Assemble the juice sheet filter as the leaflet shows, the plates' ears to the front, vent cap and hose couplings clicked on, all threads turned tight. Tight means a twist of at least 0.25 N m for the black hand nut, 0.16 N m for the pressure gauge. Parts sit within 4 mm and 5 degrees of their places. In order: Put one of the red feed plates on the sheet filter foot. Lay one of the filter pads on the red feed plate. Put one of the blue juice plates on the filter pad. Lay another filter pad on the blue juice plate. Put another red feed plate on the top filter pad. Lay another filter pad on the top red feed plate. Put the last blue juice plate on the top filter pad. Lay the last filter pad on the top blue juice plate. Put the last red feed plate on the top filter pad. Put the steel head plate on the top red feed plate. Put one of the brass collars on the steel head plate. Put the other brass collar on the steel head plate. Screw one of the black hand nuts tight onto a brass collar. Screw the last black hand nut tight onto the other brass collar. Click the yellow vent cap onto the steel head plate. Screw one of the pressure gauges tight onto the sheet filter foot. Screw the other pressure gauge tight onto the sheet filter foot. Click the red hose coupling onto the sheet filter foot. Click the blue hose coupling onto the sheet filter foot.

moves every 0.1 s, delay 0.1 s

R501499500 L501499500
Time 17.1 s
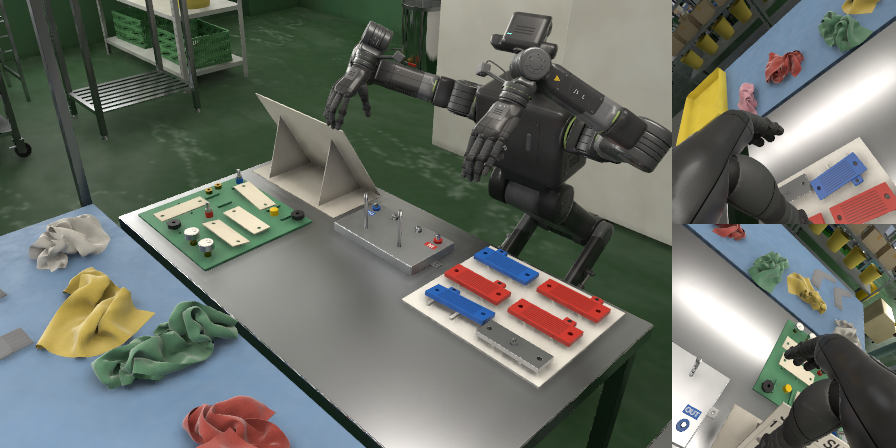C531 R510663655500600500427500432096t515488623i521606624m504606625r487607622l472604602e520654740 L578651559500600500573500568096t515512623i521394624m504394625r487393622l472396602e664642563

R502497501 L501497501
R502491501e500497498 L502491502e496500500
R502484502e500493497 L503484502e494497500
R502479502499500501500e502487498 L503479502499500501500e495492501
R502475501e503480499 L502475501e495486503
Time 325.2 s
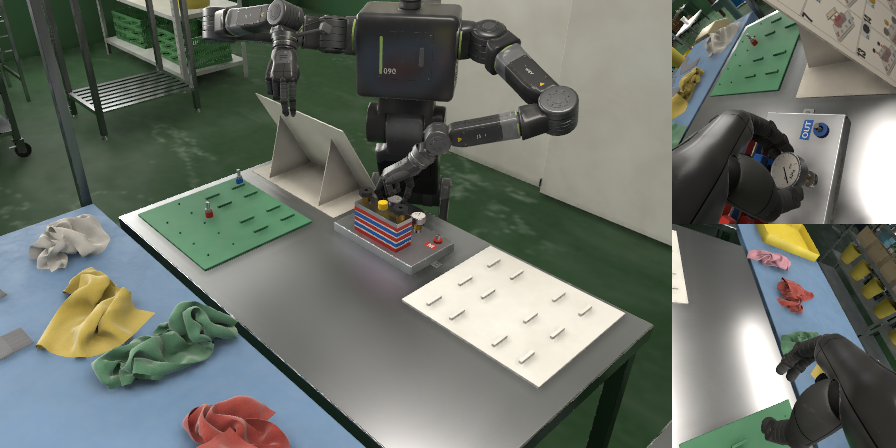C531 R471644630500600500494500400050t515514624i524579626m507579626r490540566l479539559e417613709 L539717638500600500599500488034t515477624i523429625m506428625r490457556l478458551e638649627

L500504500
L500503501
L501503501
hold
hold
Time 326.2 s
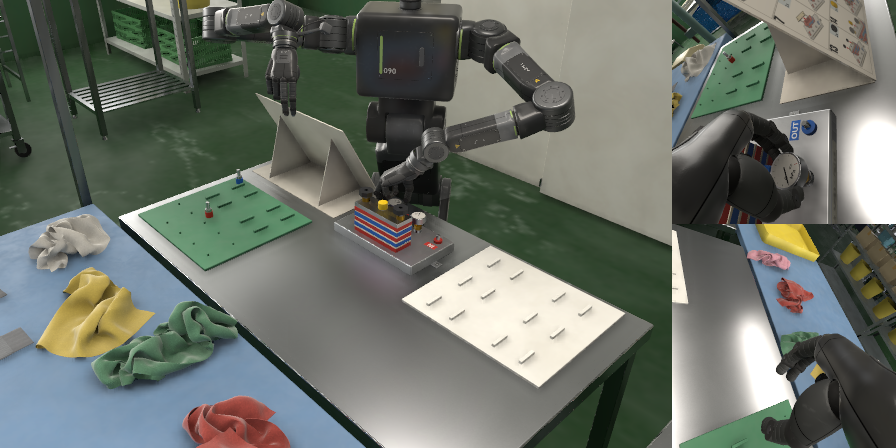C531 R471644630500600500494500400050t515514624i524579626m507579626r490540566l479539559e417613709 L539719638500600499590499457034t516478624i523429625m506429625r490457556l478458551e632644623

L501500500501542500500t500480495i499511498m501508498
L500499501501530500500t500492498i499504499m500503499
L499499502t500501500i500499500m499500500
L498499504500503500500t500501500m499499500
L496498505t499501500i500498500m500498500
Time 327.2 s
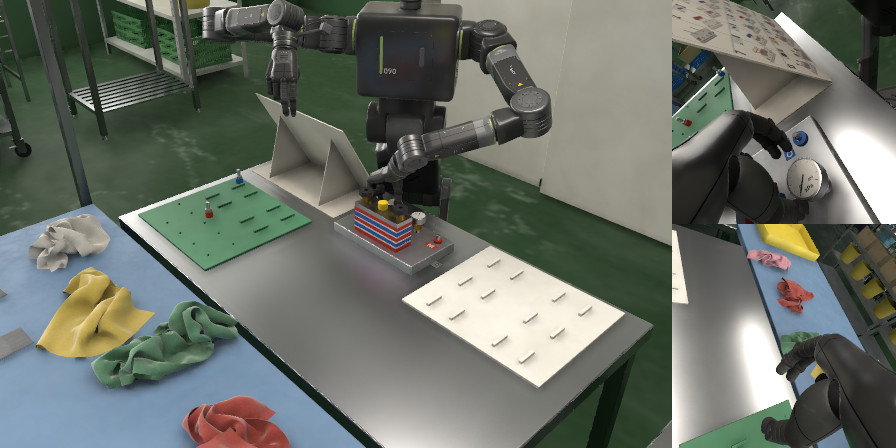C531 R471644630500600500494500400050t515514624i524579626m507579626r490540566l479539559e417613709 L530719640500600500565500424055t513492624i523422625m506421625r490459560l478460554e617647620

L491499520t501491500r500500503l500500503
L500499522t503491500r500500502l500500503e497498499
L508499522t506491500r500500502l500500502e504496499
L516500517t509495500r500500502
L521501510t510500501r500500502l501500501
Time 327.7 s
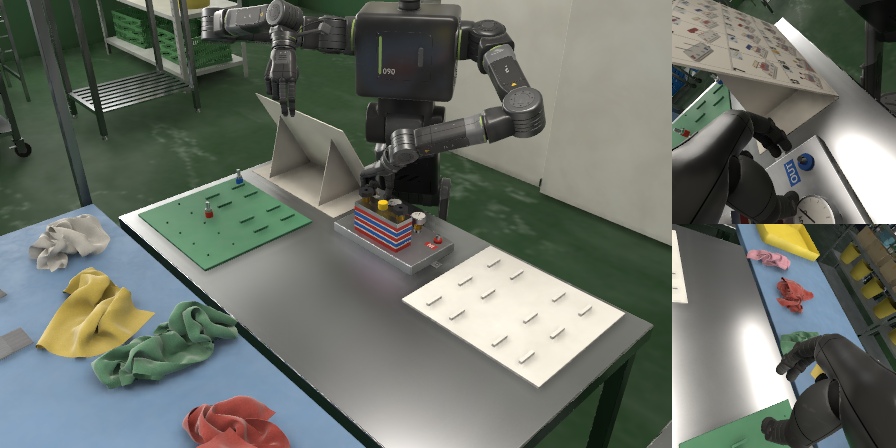C531 R470644630500600500494500400050t515514624i524579626m507579626r490540566l479539559e417613709 L530719649500600500565500424041t511477623i523422625m506421625r490459564l478460558e616646620

L522501501t509505502r500500502l501500501
L521501494t506508502
L516501487t502511501l500501501
L510500482t499511501
L502499480t496509500
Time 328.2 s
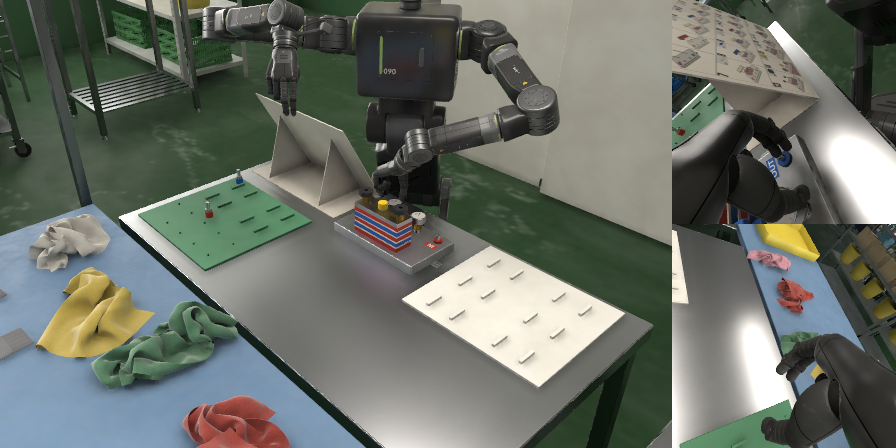C531 R471644630500600500494500400050t515514624i524579626m507579626r490540566l479539559e417613709 L538719645500600500566500425049t522485625i523422625m506421625r490459565l479461560e624646621

L495499481t494507500
L488499485t492503500
L483499492t493500500e482499496
L482499500t495497500
L483499507t496494500
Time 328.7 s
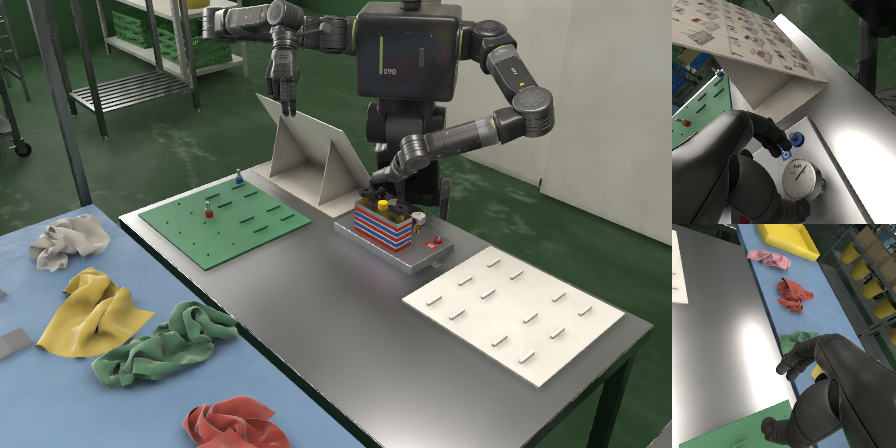C531 R471644630500600500494500400050t515514624i524579626m507579626r490540566l479539559e417613709 L532719639500600500566500425056t514493624i523422625m506421625r490459565l478461560e618646620

L487499514t499493500
L492499518t501492500
L500499520t504492500
L508500521t506492500
L516500517t509494500
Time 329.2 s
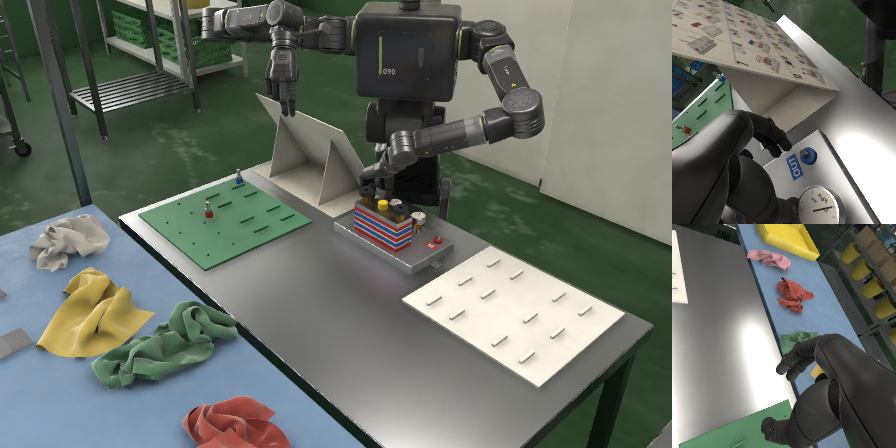C531 R470644630500600500494500400050t515514624i524579626m507579626r490540566l479539559e417613709 L528719647500600500565500424046t508482624i523422625m506421625r490459565l478461560e615647620

L521501511t510499501
L523501501t509504501
L522501494t506508501e519497503
L518501486t503511501e515496502
L511501481t499512501e509497501
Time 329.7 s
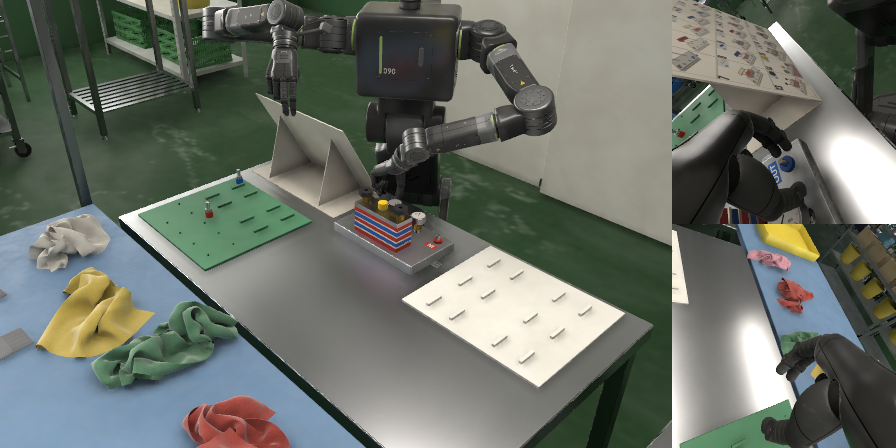C531 R471644630500600500494500400050t515514624i524579626m507579626r490540566l479539559e417613709 L538719647500600500566500424045t522481624i523422625m506421625r490459565l478461560e623645621

L503500479t497511501
L496499481t494508500
L495499488t493505500
Lt493500500
L500499500t495498500
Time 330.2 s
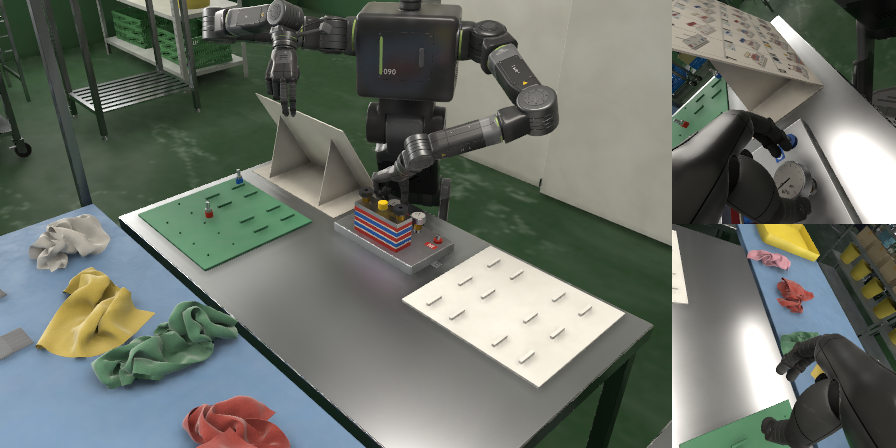C531 R471644630500600500494500400050t515514624i524579626m507579626r490540566l479539559e417613709 L537719640500600500566500425055t516492625i523422625m506421625r490459565l478461560e623646621

Lt497496500
Lt498495500
Lt499494499
Lt500494499
L497499500t500493499
L490499498t501493500
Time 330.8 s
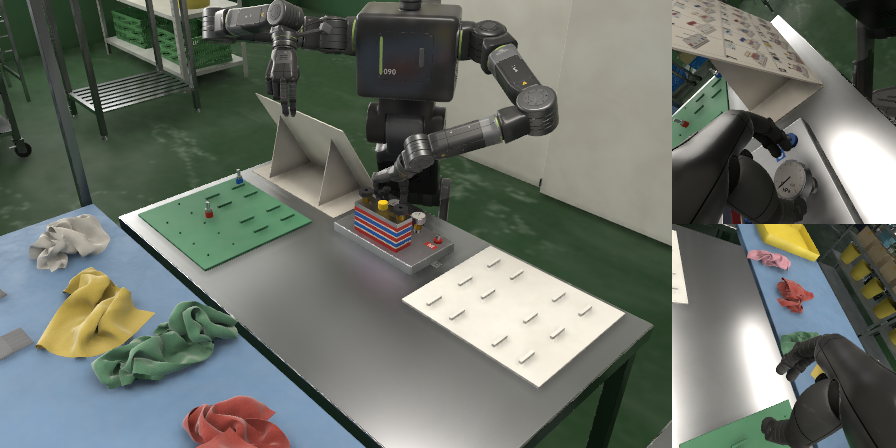C531 R471644630500600500494500400050t515514624i524579626m507579626r490540566l479539559e417613709 L537719640500600500566500425053t514489624i523422625m506421625r490459565l478461560e622646621

L484499499t500492500
L481499504t500491500
L483499511t501490500
L488500518t503490500
L496499521t504491500e493498499
